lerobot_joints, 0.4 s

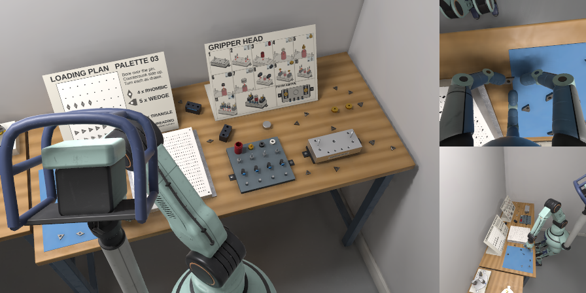R joints -36 28 124 -11 22 -6, 306 240 11, 0 1 -100, 61 79 1, 28, tips 0 -22 133, 19 11 133, -19 11 133. Torso joints 283. Base. Camera -429 115 1409, 53 -17 -83, -31 -95 -1
{"j1.pos": -36.1, "j2.pos": 27.7, "j3.pos": 123.9, "j4.pos": -11.1, "j5.pos": 22.4, "j6.pos": -6.4, "grip.pos": 20, "thumb_x.pos": 0.0, "thumb_y.pos": -22.2, "thumb_z.pos": 132.9, "index_x.pos": 18.6, "index_y.pos": 11.2, "index_z.pos": 132.6, "middle_x.pos": -18.6, "middle_y.pos": 11.2, "middle_z.pos": 132.6, "t1.pos": 283.1, "forward.pos": 0.0, "left.pos": 0.0, "turn_left.pos": 0.0}

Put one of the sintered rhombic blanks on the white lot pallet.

{"j1.pos": -35.6, "j2.pos": 28.3, "j3.pos": 124.0, "j4.pos": -11.2, "j5.pos": 21.7, "j6.pos": -8.8, "grip.pos": 15, "thumb_x.pos": 0.0, "thumb_y.pos": -17.2, "thumb_z.pos": 132.9, "index_x.pos": 14.6, "index_y.pos": 8.2, "index_z.pos": 132.6, "middle_x.pos": -14.6, "middle_y.pos": 8.2, "middle_z.pos": 132.6, "t1.pos": 283.1, "forward.pos": 0.0, "left.pos": 0.0, "turn_left.pos": 0.0}
